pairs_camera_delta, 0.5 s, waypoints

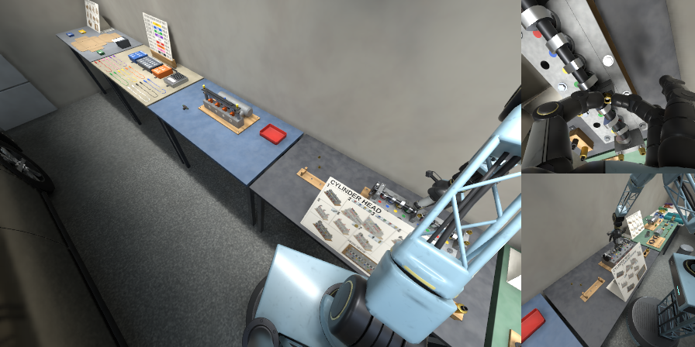R 740 149 850, 0 57 82, 96 -24 16, 10, tips 0 -18 157, 30 95 176, 0 15 160, -30 95 176. Base. Camera 938, 0 -57 -82

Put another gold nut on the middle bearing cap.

position x=-1 y=+1 z=+1 rotation rx=+0.0 ry=-0.1 rz=+0.0 grip=+11 thumb thumb_x=+0 thumb_y=-6 thumb_z=+0 index index_x=+0 index_y=+5 index_z=-2 middle middle_x=+0 middle_y=+7 middle_z=+0 ring ring_x=+0 ring_y=+5 ring_z=-3 | base forward=+0 left=+0 turn_left=+0.0
